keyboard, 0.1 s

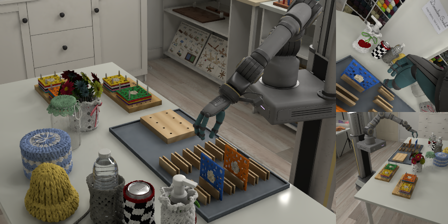R 119 660 1163, -18 98 -11, -84 -21 -50, 19, tips 12 24 104, 17 56 106, 3 55 105. Base. Camera 828, 1 45 89, 100 -1 0

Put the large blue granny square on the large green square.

> d3 f9 s9
